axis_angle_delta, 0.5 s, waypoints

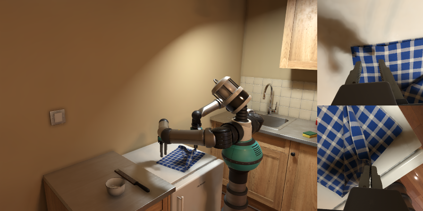R 363 -69 108, -1 0 -100, -70 -71 0, 2. L 503 113 58, 1 0 -100, 17 -99 0, 35. Camera -546 1141 779, 71 -66 -24, -68 -73 0

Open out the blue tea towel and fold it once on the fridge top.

right position: 0.0 0.0 0.0; rotation: -0.05 0.09 -1.00 0.1; gripper: 0.0
left position: 0.8 0.6 -4.0; rotation: 0.00 0.06 1.00 0.9
